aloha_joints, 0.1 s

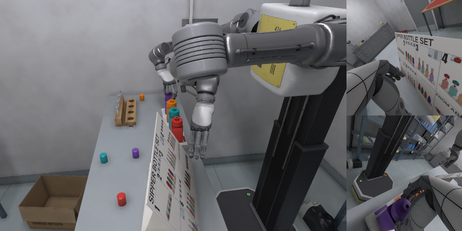R joints 18 73 -30 110 108 -80 -87, 436 -398 148, 1 0 -100, -42 91 0, 54, tips 13 15 134, 26 86 136, 7 86 135, -11 43 71. L joints 89 34 -103 120 -105 99 -5, 415 139 208, 0 0 -100, -35 -94 0, 104, tips 9 10 133, 25 -112 135, 6 -113 135, -11 -113 131. Torso joints 857. Base. Camera 594 745 696, -13 -85 -51, -99 15 1
[1.551, 0.591, -1.793, 2.090, -1.838, 1.734, -0.080, 1.00, 0.009, 0.010, 0.133, 0.025, -0.112, 0.135, 0.006, -0.113, 0.135, -0.011, -0.113, 0.131, 0.315, 1.272, -0.523, 1.917, 1.886, -1.402, -1.525, 0.52, 0.013, 0.015, 0.134, 0.026, 0.086, 0.136, 0.007, 0.086, 0.135, -0.011, 0.043, 0.071, 0.857, 0.000, 0.000, 0.000]

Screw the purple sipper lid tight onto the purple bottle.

[1.552, 0.590, -1.793, 2.092, -1.837, 1.735, -0.078, 1.00, 0.009, 0.010, 0.133, 0.025, -0.112, 0.135, 0.006, -0.113, 0.135, -0.011, -0.113, 0.131, 0.347, 1.257, -0.544, 1.903, 1.885, -1.463, -1.573, 0.46, 0.014, 0.019, 0.134, 0.026, 0.081, 0.136, 0.007, 0.081, 0.135, -0.011, 0.043, 0.071, 0.857, 0.000, 0.000, 0.001]
